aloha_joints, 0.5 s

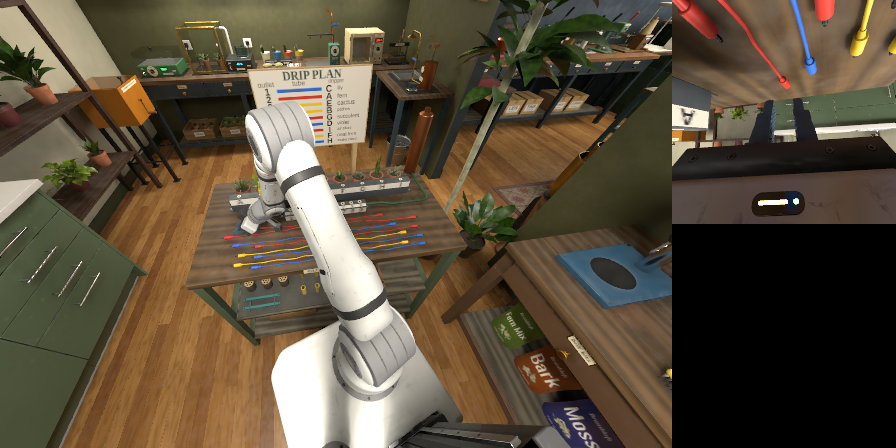R joints -7 43 110 102 36 35, 645 206 67, 40 64 -66, -86 51 -2, 21. Torso joints 551. Base. Head -26 49. Camera -6 116 719, 59 -29 -75, -45 -90 0
[-0.128, 0.747, 1.925, 1.779, 0.635, 0.603, 0.19, 0.551, 0.000, 0.000, 0.000, -0.461, 0.855]

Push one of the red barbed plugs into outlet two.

[-0.120, 0.769, 1.932, 1.837, 0.673, 0.560, 0.19, 0.551, 0.000, 0.000, 0.000, -0.461, 0.855]
